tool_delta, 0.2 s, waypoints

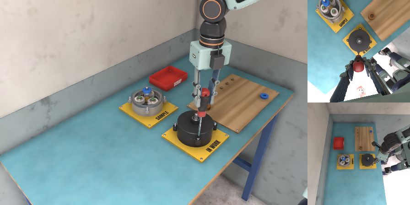R 149 488 668, 0 100 0, 94 0 34, 32. Base. Camera 1583, -1 60 80, 100 1 0

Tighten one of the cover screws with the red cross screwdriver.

R499499502501500558468
